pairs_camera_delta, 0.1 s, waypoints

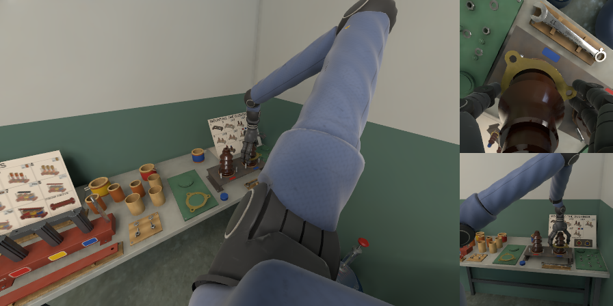R 127 7 969, 0 84 54, -49 47 -73, 116, tips 0 -70 177, 15 70 178, -15 68 179. Base. Head -68 32. Camera 641, 0 -85 -53

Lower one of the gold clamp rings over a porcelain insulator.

position x=+0 y=+5 z=+3 grip=-14 thumb thumb_x=+0 thumb_y=+12 thumb_z=+1 index index_x=+0 index_y=-10 index_z=+1 middle middle_x=+0 middle_y=-9 middle_z=+1 | base forward=+0 left=+0 turn_left=+0.0 | head pan=+0.2 tilt=+0.0
